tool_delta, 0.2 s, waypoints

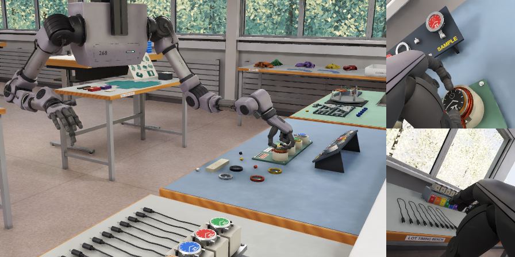R -394 373 1404, 46 78 -42, 33 -59 -74, 96, tips 15 -12 123, 26 105 124, 5 106 125, -16 106 122, -40 102 103. L 364 513 1699, 0 100 0, -93 0 36, 18, tips 16 -23 109, 23 -67 110, 5 -45 63, -12 -43 55, -28 -40 51. Base. Camera 563, 0 24 97, 100 -1 0

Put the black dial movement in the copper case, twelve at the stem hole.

Rt500500500 L500500503500500500484t501495498i499506497m500500500r500500500l500500500 B500500500
